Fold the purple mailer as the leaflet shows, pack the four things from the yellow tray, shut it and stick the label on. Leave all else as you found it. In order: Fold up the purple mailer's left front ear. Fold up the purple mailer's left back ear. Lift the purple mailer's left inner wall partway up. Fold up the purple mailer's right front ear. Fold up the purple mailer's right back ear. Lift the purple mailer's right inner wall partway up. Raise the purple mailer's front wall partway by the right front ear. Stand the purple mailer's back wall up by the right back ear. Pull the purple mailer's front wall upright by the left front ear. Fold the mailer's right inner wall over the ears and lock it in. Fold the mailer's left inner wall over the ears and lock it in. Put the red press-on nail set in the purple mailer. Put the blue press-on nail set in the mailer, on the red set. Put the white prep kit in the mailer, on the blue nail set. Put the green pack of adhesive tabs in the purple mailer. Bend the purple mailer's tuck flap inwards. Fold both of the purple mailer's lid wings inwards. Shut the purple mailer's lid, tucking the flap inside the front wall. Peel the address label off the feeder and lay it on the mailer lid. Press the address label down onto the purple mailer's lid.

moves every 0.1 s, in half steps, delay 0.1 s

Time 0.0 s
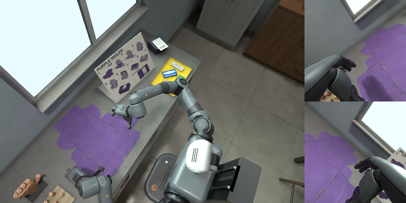C564 R471773350500600500411500546096t517487622i529606624m506607625r482607621e556752396 L427772269500600500588500453096t517513622i529394623m506393625r482393621e482769186

hold
R500496500 L500496500
R500488500e500488500 L500488500e500488500
R500478500e500476500 L500478500e500476500
R500468500e500466500 L500466500e500466500
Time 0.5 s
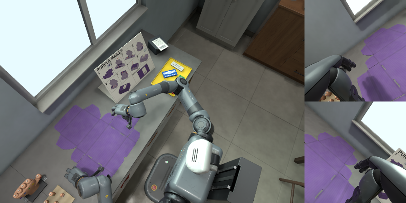C564 R471771350500600500411500546096t517487622i529606624m506607625r482607621e556750396 L426770269500600500588500453096t517513622i529394623m506393625r482393621e482767186

R502458501e500462500 L502458501e500462500
R502448501e498454499 L500450500e497456501
R501452498e498456499 L500450500e497456501
R500454500e498456499 L501452498e497456501
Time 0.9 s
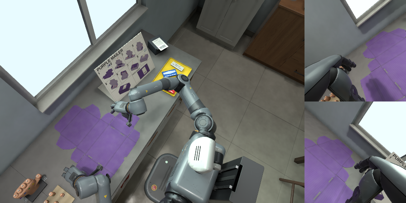C564 R471760350500600500411500546096t517487622i529606624m506607625r482607621e556741396 L427759269500600500588500453096t517513622i529394623m506393625r482393621e481757186

R500460500e500460500 L500460500e500460500
R500462500e500460500 L500462500e500462500
R500462500e500462500 L500464500e500462500
R500462500e500464500 L500464500e500464500
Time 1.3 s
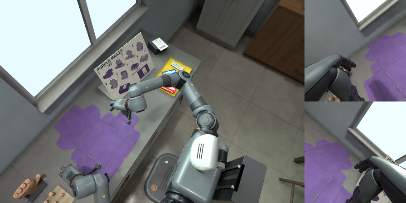C564 R471752350500600500411500546096t517487622i529606624m506607625r482607621e556732396 L427751269500600500588500453096t517513622i529394623m506393625r482393621e481749186

R500464500e500464500 L500464500e502464501
R500462500e502460501 L500460500e503460499
R500456500e500456500 L502456501e501456498
R502458501e500458500 L502458501e500458500
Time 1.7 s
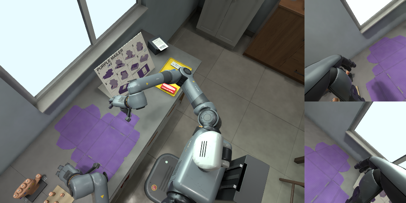C564 R471743350500600500411500546096t517487622i529606624m506607625r482607621e556723396 L427742269500600501588500453096t517513622i529394623m506393625r482393621e481740186

R502458501e500458500 L500458500e500458500
R500460500e500458500 L500460500e501458498
R500462500e500460500 L500462500e501462498
R500462500e500464500 L501462498e500464500
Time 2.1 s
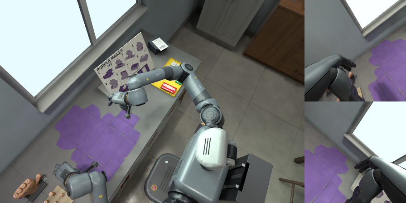C564 R471734350500600500411500546096t517487622i529606624m506607625r482607621e556714396 L427733269500600500588500453096t517513622i529394623m506393625r482393621e481731186

R500462500e500464500 L500462500e500464500
R500464500e500464500 L500464500e500464500
R500466500e500464500 L500466500e502466501
R500472500e502466501 L500472500e505464498
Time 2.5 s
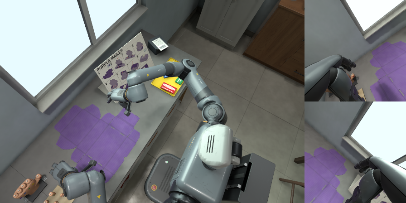C564 R471726350500600500411500546096t517487622i529606624m506607625r482607621e556706396 L427725269500600500588500453096t517513622i529394623m506393625r482393621e481723186

R501482498e502476501 L500482500e505474498
hold
R500498500
L500498500
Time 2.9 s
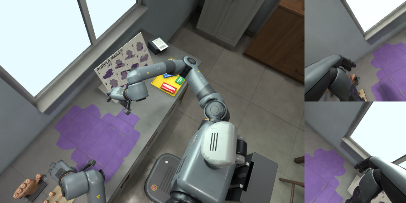C564 R471724350500600500411500546096t517487622i529606623m506607625r482607621e556703396 L427723269500600500588500453096t517513622i529394623m506393625r482393621e482720186

hold
hold
B501500498
B505500488
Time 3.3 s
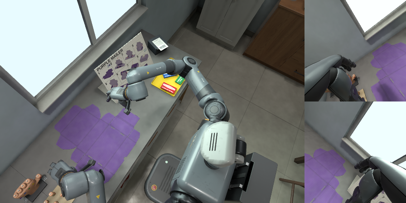C564 R471724350500600500411500546096t517487622i529606623m506607625r482607621e556703396 L427723269500600501588500453096t517513622i529394623m506393625r482393621e482720186

B510500474
R498502506 L498502506 B513500465
B511500470
B506500485
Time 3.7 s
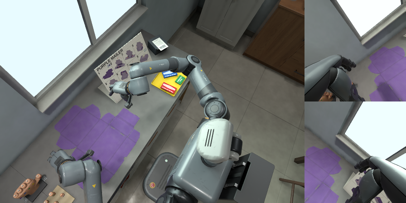C564 R473724362500600500415500553096t517487622i529606623m506607625r482607621e563703400 L423723285500600500584500446096t517513622i529394623m506393625r482393621e471720196

R504496495 L504496495
hold
R501496490
hold
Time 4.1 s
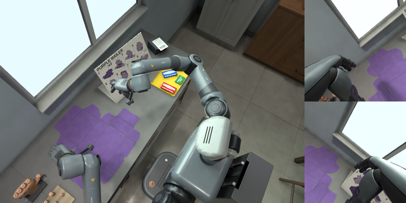C564 R474723361500600500416500554096t517487622i529606624m506607625r482607621e563703400 L423723285500600501584501445096t517513622i529394623m506393625r482393621e470720197

hold
hold
hold
hold
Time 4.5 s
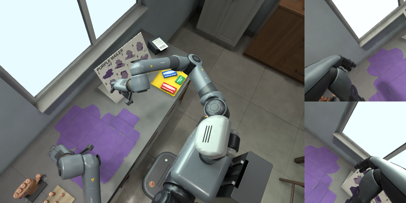C564 R474724362500600500416500554096t517487622i529606623m506607625r482607621e563703400 L423723285500600500584500445096t517513622i529394623m506393625r482393621e471720197

hold
hold
Lm500508500r500502501
Lm500530495r502525501
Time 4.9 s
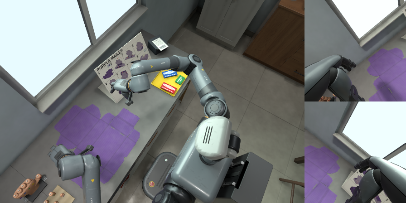C564 R474724362500600500416500554096t517487622i529606623m506607625r482607621e563703400 L423723285500600500584500445096t517513622i529394623m506394625r482393621e471720197

Lm500553475r505554485
Li500501500m500553454r505560459
Lm500532457r503541447
hold
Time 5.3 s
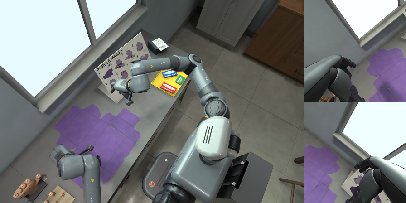C564 R474724362500600500416500554096t517487622i529606623m506607625r482607621e563703400 L423723285500600501584500445071t517513622i529395624m506454584r487458585e471720197

hold
Lm500501497r500500494
hold
R499502496498500499500
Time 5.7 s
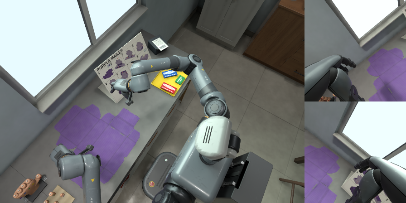C564 R474724362500600500416500554096t517487622i529606623m506607625r482607621e563703400 L423723285500600500584500445071t517513622i529395624m506456575r487460567e471720197

R498510487492498499500
R498518474483496501500
R497526459475496500500e503518499
R496530444466496499500e498522495
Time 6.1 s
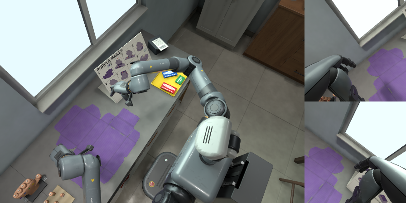C564 R473728356500599488414506551096t517487622i529606623m506607625r482607621e563706400 L423723285500600500584500445071t517513622i529395624m506457575r487460567e471720197

R498532432456496498500e500530494
R498532419448496497500e501538492
R499528409438500496500e503546491
R502520401429504493500e506552487
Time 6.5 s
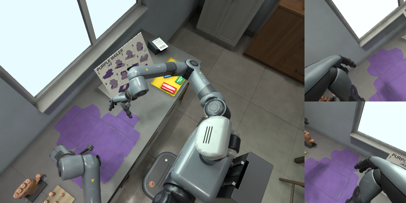C564 R473734337504588452414527543096t517487622i529606623m506607625r482607621e563714398 L423723285500600500584500445071t517513622i529395624m506457575r487460567e471720197

R501506399419508489500e508558484
R498490400410514486500e512564479
R494474413401520481500e517568476
R483460431395528475500e520572471
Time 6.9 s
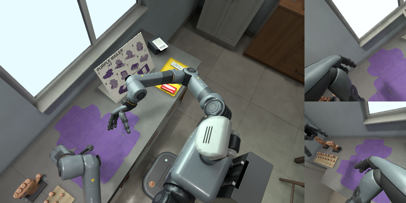C564 R473730314504539408422559522096t517487622i529606623m506607625r482607621e565727394 L423723285500600501584500445071t517513622i529395624m506457575r487460567e471720197

R470454458388536468500e525576464
R456454492381542459500e531576458
R444468527378546450500e536576451
R433494562376550443500e538574445
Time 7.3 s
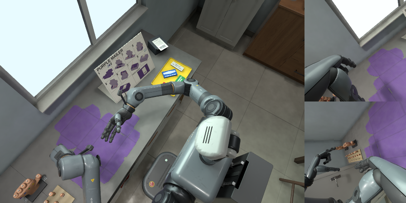C564 R463718311474459412445581479096t517487622i529606623m506607625r482607621e570743385 L423723285500600500584500445071t517513622i529395624m506457575r487460567e471720197

R431526586375550434500e538568443
R438558595378544429500e537558447
R451578583384534431500e531544453
R466582558394524434500e522530465
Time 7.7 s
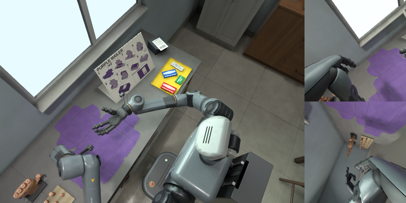C564 R447727332425436482468558425096t517487622i529606623m506607625r482607621e578755374 L423723285500600500584500445071t517513622i529395624m506457575r487460567e471720197

R475578530399512436500e513518479
R483574507405504438500e504508489
R486572491411498440500e499502496
R487562483417498444500e490496503
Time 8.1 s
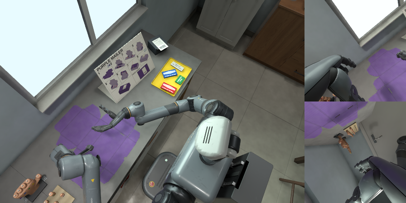C564 R442745336404480517481505402096t517487622i529606623m506607625r482607621e579757371 L423723285500600500584500445071t517513622i529395624m506457575r487460567e471720197

R481540481429496448500
R475514479443494451500
R470488481454492455500
R472472476462490457500e447452539
